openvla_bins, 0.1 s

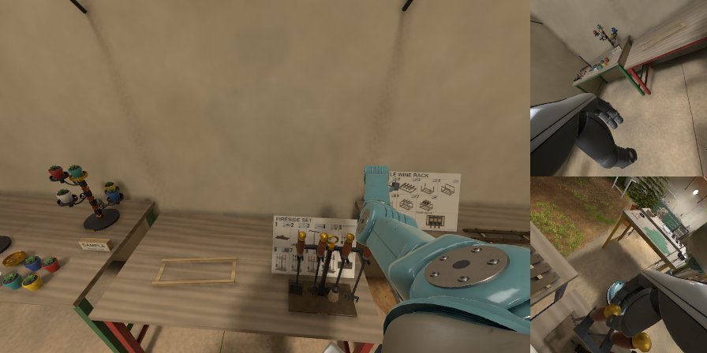R 369 211 746, 0 72 69, 3 69 -72, 17, tips 13 31 124, 22 64 126, 4 61 125. L -371 771 136, 0 84 54, 65 41 -64, 49, tips 15 -15 124, 21 -79 126, 4 -79 125. Base. Head -41 33. Camera 1656, 0 -84 -54

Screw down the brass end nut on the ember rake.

128 128 128 128 128 128 4 125 117 134 129 137 133 128 131 130 128 128 128 128 128 128 131 128 128 128 128 128 128 128 128 128 128 128 128 128 128
